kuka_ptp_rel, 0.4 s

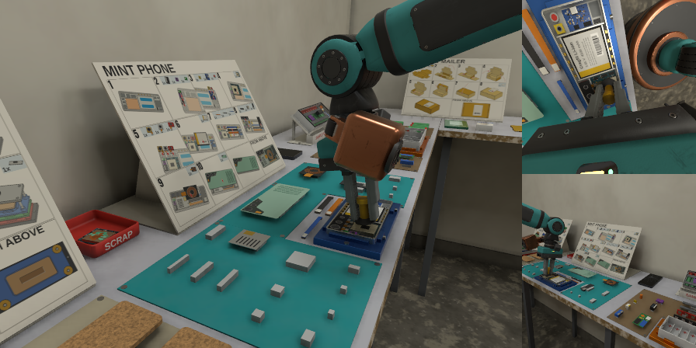R joints 14 -7 120 -3 78 -100, 501 -118 43, -20 0 -98, -98 4 20, 18. Camera 406 419 275, 44 -84 -31, -89 -46 0

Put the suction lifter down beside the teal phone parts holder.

PTP_REL {A1 9.07, A2 0.57, A3 -2.22, A4 0.40, A5 -3.34, A6 15.76}
GRIP(9.4)
